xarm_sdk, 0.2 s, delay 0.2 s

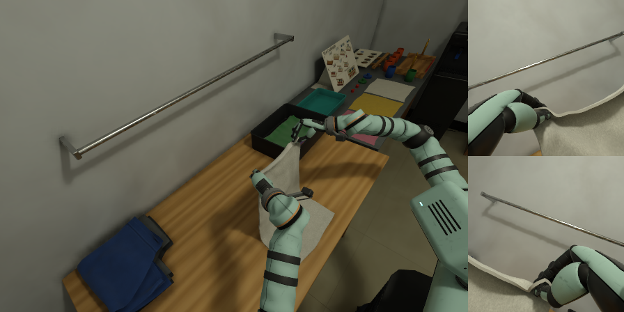R 695 -117 1100, 44 50 -75, 87 0 50, 0, tips 11 30 103, 18 36 103, 4 38 104. L 672 107 1093, 44 -50 -75, -86 0 -50, 0, tips 18 -58 97, 17 -71 108, 3 -39 101. Base. Camera 378 482 1644, 54 -50 -68, -74 -67 -9
right.set_servo_cartesian([695.1, -117.2, 1099.8, 146.2, -25.6, 106.0])
right.set_gripper_position(0)
right.move_thumb(10.9, 30.0, 103.4)
right.move_index(17.8, 36.2, 103.3)
right.move_middle(4.3, 38.4, 103.9)
left.set_servo_cartesian([671.9, 107.0, 1092.6, -146.1, -25.7, -106.0])
left.set_gripper_position(0)
left.move_thumb(17.6, -58.3, 96.9)
left.move_index(17.1, -70.5, 107.7)
left.move_middle(3.4, -38.7, 101.4)
base.move(0.0, 0.0, 0.0)

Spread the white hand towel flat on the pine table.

right.set_servo_cartesian([702.0, -117.6, 1092.2, 147.1, -25.6, 105.7])
right.move_thumb(16.3, 56.9, 90.1)
right.move_index(14.0, 19.6, 93.1)
right.move_middle(4.1, 30.0, 98.8)
left.set_servo_cartesian([678.8, 106.9, 1083.9, -146.6, -25.6, -105.7])
left.move_thumb(17.2, -68.8, 89.4)
left.move_index(16.6, -63.1, 108.1)
left.move_middle(3.8, -35.8, 100.0)
